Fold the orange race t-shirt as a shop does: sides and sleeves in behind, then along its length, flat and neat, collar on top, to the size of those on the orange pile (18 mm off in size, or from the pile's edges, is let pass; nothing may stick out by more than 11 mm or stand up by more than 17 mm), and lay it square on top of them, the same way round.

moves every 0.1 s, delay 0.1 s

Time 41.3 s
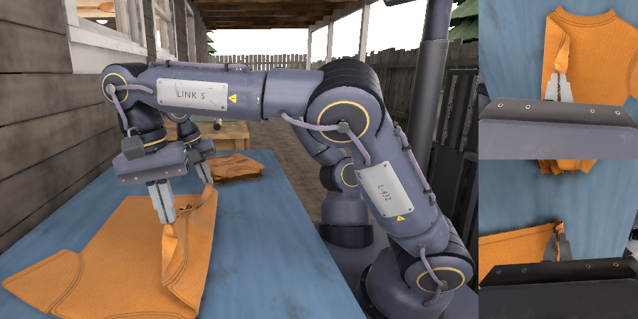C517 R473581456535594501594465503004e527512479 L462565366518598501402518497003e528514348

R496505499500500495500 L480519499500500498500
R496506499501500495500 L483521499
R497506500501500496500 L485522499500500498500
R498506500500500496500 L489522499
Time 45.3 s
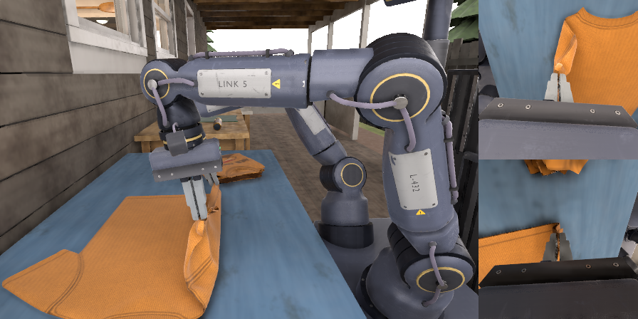C517 R479582456537593501593463503004e530510481 L478563367515599501401515497003e544504342

R498502500500500498500 L487514500500500498500
R498502500500500498500 L486514500
R498503500500500498500 L486514499500500499500
R498503499500500498500 L487514499500500499500
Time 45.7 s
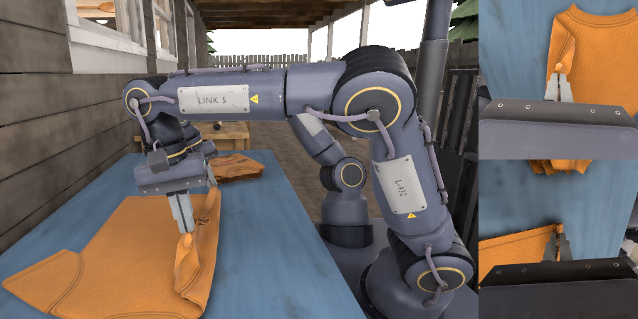C517 R477583456540592501592460503004e527512480 L471570367517598501402517497003e537508344

R498502499500500498500 L487514499500500498500
R498503500500500498500 L487514499
R498503500500500498500 L487514499500500498500
R498502500500500498500 L487514499
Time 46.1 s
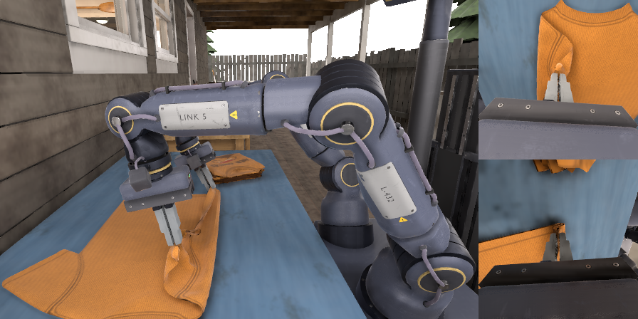C517 R476585456542591501591458503004e524514479 L466575366520598501402520497003e530512345

R498502500501500498500 L486514500500500499500
R498503500501500498500 L487514499500500499500
R497503500500500498500 L487514499500500498500
R498502500500500498500 L487514499500500498500
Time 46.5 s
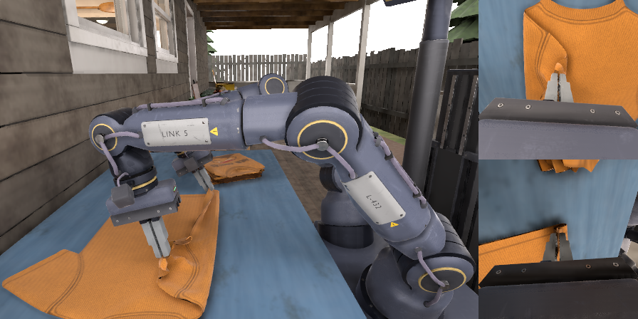C517 R475586456545590501589455503004e522516478 L461581366522598501403522497003e524517347

R498502500500500498500 L487514500
R498502500500500498500 L490510499500500499500
R498502500 L492506499
R499501500500500499500 L493504500
